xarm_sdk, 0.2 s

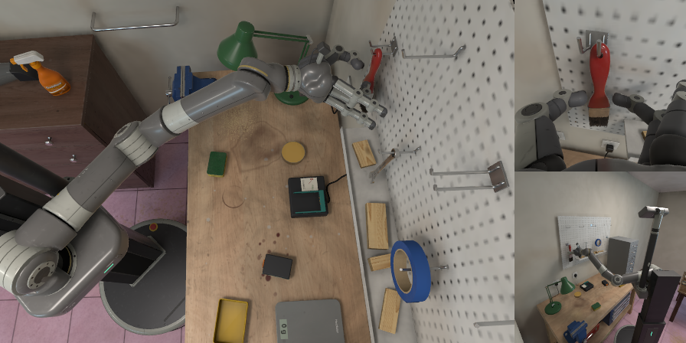R 372 865 553, 62 76 -19, 78 -62 5, 40, tips 0 -33 158, 30 125 157, 0 30 160, -30 121 160. Camera 537 329 1281, -25 23 -94, 74 67 -4
arm.set_servo_cartesian([371.7, 864.8, 553.0, 166.2, -78.6, 65.2])
arm.set_gripper_position(222)
arm.move_thumb(0.0, -33.0, 158.0)
arm.move_index(30.3, 124.9, 156.8)
arm.move_middle(0.0, 30.0, 159.8)
arm.move_ring(-30.3, 121.1, 160.2)

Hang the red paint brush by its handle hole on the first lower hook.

arm.set_servo_cartesian([371.8, 864.7, 552.9, 166.2, -78.6, 65.2])
arm.set_gripper_position(219)
arm.move_thumb(0.0, -32.3, 158.6)
arm.move_index(30.3, 125.0, 156.8)
arm.move_middle(0.0, 30.1, 159.7)
arm.move_ring(-30.3, 124.9, 156.5)
